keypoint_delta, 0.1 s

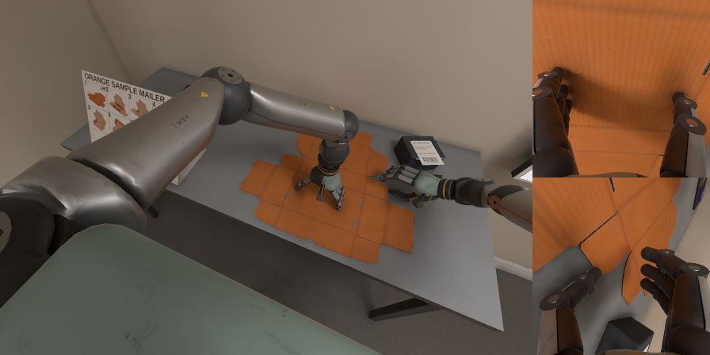R 426 651 439, -57 62 54, -45 -78 42, 50, tips 0 -35 145, 23 33 147, 0 33 147, -23 33 147. L 181 676 411, 1 100 1, -92 1 40, 126, tips 0 77 144, 23 -75 146, 0 -75 146, -23 -74 147. Base. Head 24 54. Camera 692, 0 81 58, 100 0 0

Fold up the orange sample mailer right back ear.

R495487502500502498497495501t500498501i500500500m500500500r500500500 L500512498507500496493499501t500480506i500510503m500506502r500504501 B500500500 E499500
